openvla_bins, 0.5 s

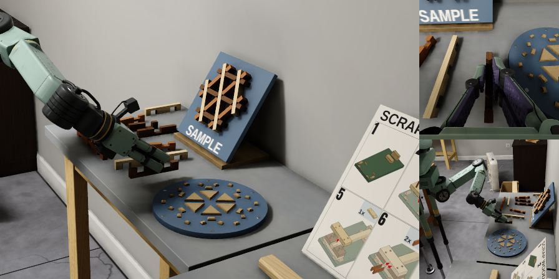R -117 43 1353, 67 44 60, 49 35 -80, 11. Base. Camera 609, 4 -93 -38

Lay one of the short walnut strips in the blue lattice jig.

142 110 97 125 176 148 1 128 128 128
